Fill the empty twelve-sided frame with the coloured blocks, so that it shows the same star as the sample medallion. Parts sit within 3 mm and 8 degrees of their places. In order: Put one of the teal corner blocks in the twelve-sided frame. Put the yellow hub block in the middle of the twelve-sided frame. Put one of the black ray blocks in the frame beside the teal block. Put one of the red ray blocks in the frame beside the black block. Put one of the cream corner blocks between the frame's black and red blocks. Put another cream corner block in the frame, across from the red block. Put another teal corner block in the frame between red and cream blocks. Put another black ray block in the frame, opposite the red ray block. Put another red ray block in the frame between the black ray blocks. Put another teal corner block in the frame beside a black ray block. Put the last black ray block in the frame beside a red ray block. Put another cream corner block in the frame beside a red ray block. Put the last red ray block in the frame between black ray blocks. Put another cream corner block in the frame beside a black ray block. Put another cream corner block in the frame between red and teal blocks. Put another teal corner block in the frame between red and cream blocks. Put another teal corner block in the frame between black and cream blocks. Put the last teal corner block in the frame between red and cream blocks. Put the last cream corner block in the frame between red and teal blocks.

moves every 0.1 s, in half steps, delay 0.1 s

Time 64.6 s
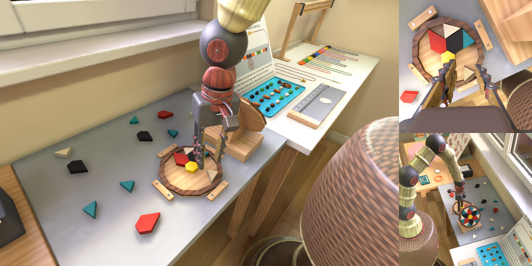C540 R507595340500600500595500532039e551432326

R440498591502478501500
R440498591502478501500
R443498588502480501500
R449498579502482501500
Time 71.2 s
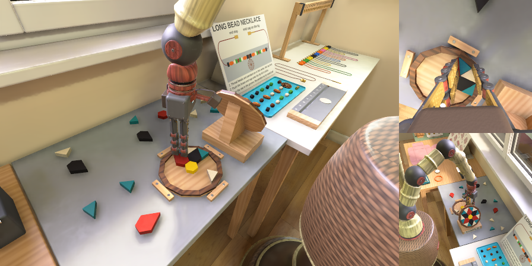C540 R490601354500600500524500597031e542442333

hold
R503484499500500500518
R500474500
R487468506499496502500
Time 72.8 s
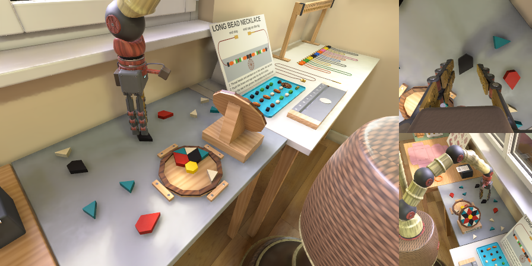C540 R458596372500600500500500600049e530455341

hold
R503498499
R503508499
R503518499
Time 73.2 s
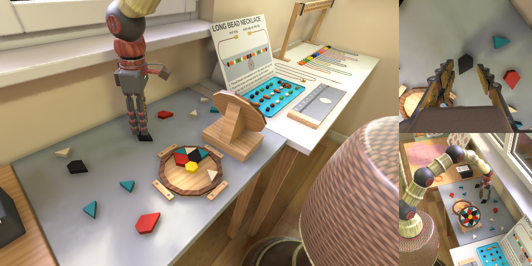C540 R458596372500600500500500600049e530455341

R503526499
R503528499
R503522499
R503512499
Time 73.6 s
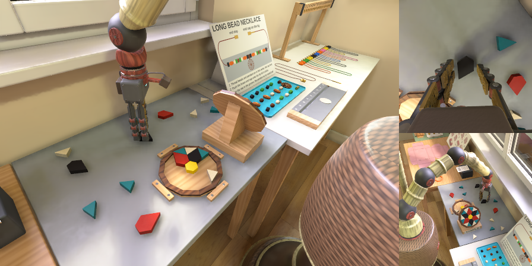C540 R458602372500600500500500600049e528459342

R503502499
hold
hold
hold
R503496499500500500485
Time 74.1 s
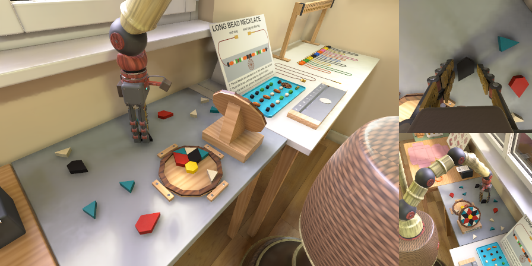C540 R458604371500600500500500600049e528460342

hold
hold
hold
hold
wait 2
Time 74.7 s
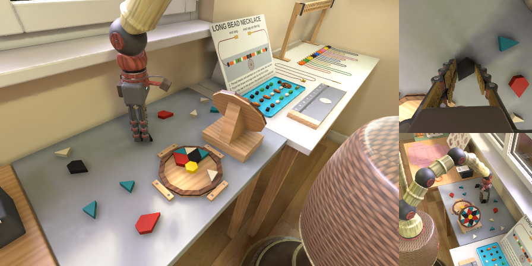C540 R458604371500600500500500600036e528460342

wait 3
R502482501
R503470497
R515462488500502500500
R530466475500504500500
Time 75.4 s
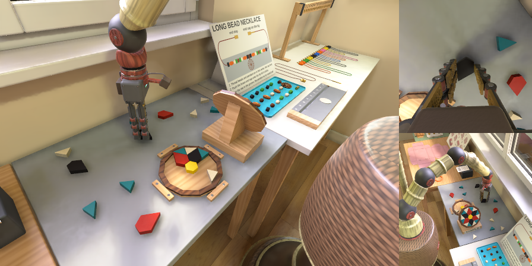C540 R458601372500600500500500600036e529458341

R546472459500506500500
R564480444500508500500
R575490433500510500500
R580496429500512500500
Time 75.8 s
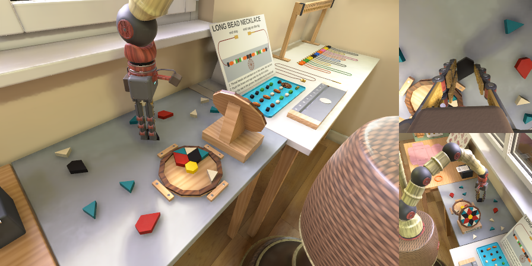C540 R467596364499600500505500600036e535449337

R583500428499514497500
R584500426499514497500
R583500428498512499500
R582500429498512499500
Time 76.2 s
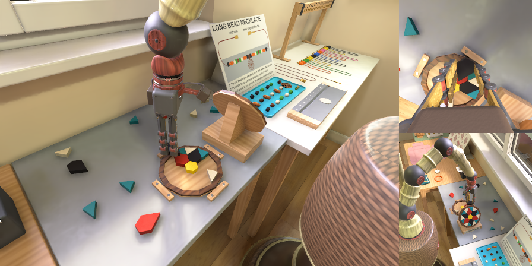C540 R485596348499600501514500599036e542440329

R573500437498512499500
R562500445499510497500
R544498460499508497500
R528498476
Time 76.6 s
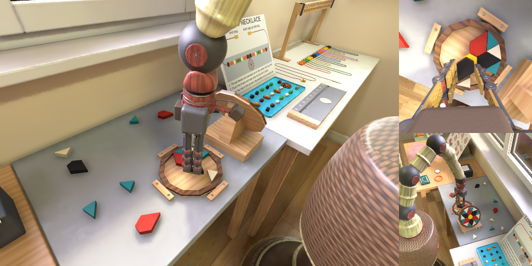C540 R500597335499600500523500597036e548434322

R515498488500502500500
hold
hold
R503496499498500499500
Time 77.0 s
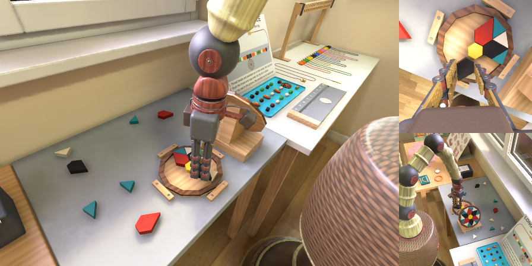C540 R504597331500600501525500597036e549433320

hold
hold
R504504501
R504512501
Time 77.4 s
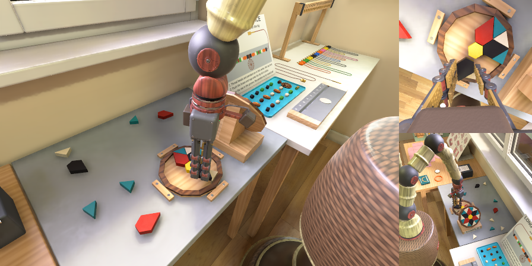C540 R504597331500600500525500597036e549433320

R504512499
R502506501
R501504503
R502504505502498501500
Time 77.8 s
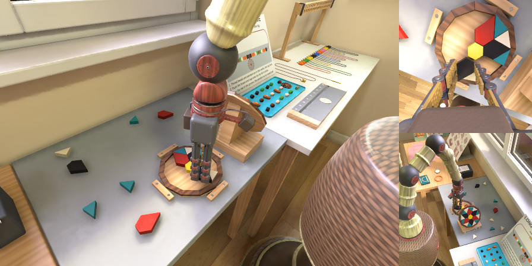C540 R504599332500600500525500597036e547435321

R503506503
R502508501
R501506498
R503504499
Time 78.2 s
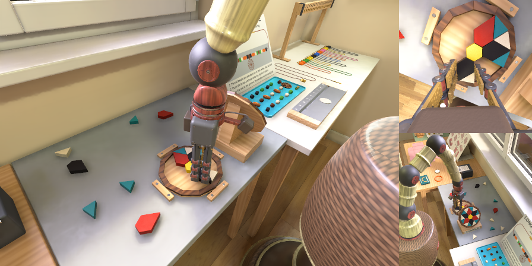C540 R504601332500600500524500597036e546437322

R503500499
hold
hold
R503498499500500500505
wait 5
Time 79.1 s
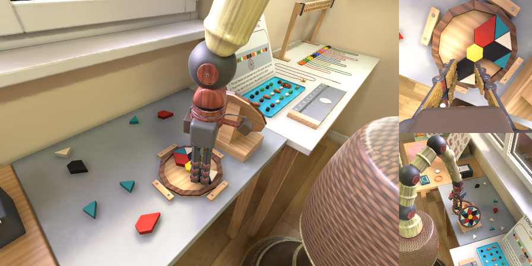C540 R504602332500600500524500597036e546437322

hold
hold
hold
hold
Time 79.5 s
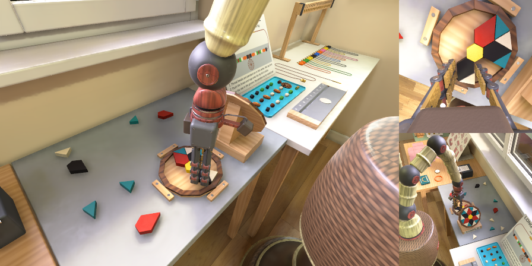C540 R504602332500600500524500597042e546437322

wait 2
R502484501499500502507
R501472498
R495464490500496500500
R485466478501490498500
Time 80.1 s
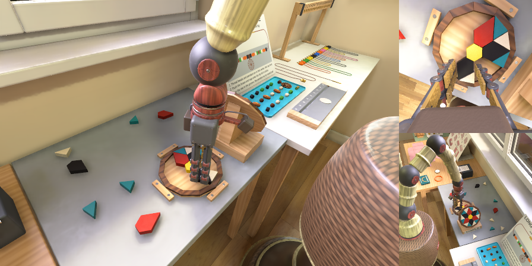C540 R504600332499600500524500597042e547435321

R465472462500484500500
R449482446500480500500
R441492434500478500500
R436498429500476500500
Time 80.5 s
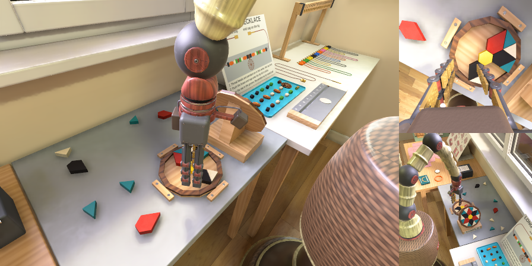C540 R497595325500600500513500599049e547434316

R435500426499474502500
R437500427497474501500
R442498435497476501500
R450498444499480502500
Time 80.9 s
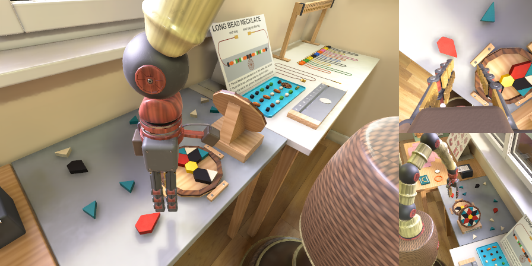C540 R483595309500600501495499600049e540438307

R467500461499484502500
R481498476499488502500
R491496488
R499496496499498502500
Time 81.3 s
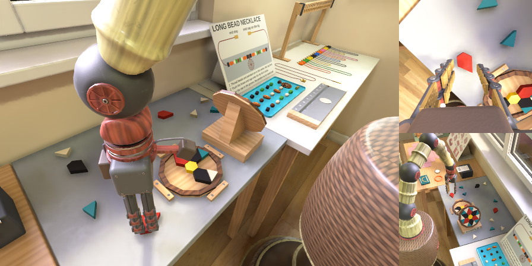C540 R474596300500600501482499598049e536441302

hold
R502496501
hold
hold
